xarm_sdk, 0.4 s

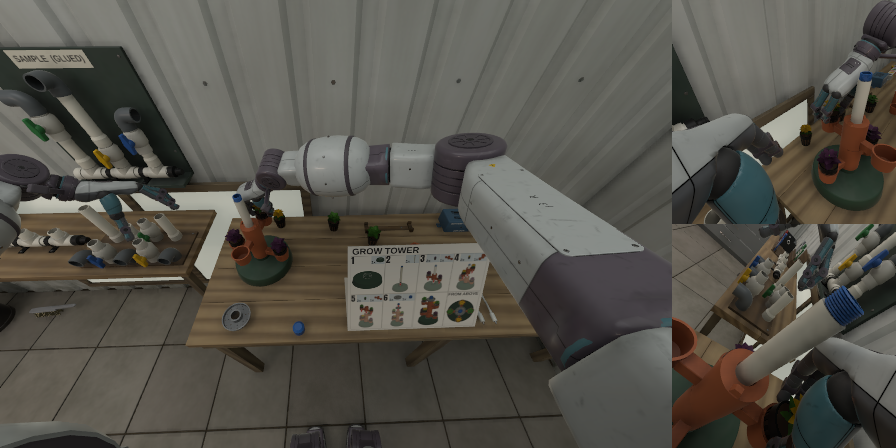R 703 245 213, 24 -6 -97, 27 96 1, 43, tips 21 25 153, 30 87 155, 6 89 155. L 613 540 282, -21 -37 -90, -87 50 0, 119, tips 22 14 152, 30 -130 154, 6 -130 154. Base. Camera 133 -3 785, 66 -2 -75, -4 -100 0
right.set_servo_cartesian([703.0, 245.0, 213.3, 179.6, 14.3, 164.5])
right.set_gripper_position(305)
right.move_thumb(20.9, 25.3, 153.1)
right.move_index(30.1, 87.4, 154.7)
right.move_middle(5.5, 89.5, 154.8)
left.set_servo_cartesian([613.3, 539.5, 282.0, -179.9, -25.6, -120.1])
left.set_gripper_position(850)
left.move_thumb(21.5, 13.7, 151.9)
left.move_index(29.9, -129.7, 153.6)
left.move_middle(5.8, -130.2, 154.5)
base.move(0.0, 0.0, 0.0)

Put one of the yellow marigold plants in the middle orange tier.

right.set_servo_cartesian([702.8, 245.2, 209.1, 179.6, 14.3, 164.5])
right.set_gripper_position(199)
right.move_thumb(20.9, 36.5, 151.2)
right.move_index(29.7, 80.4, 153.4)
right.move_middle(5.9, 84.2, 153.5)
left.set_servo_cartesian([613.4, 539.5, 282.0, -179.8, -25.6, -120.1])
base.move(-0.1, -0.1, 0.0)
